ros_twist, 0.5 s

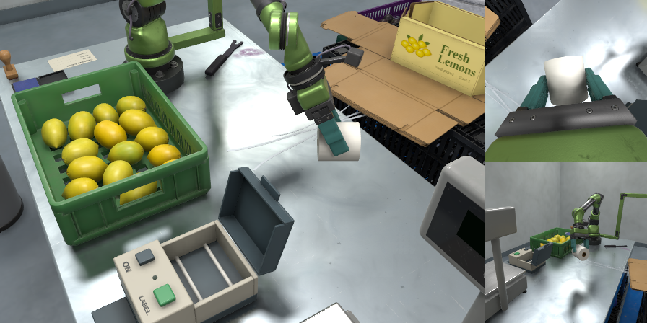R 607 137 163, 42 32 -85, 81 -56 19, 71. Camera 1102 -344 701, -65 37 -67, 50 87 0

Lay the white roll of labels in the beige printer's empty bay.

twist: {linear: {x: 0.031, y: -0.229, z: 0.136}, angular: {x: 0.12, y: 0.02, z: -0.56}}
gripper: {position: 0.061}
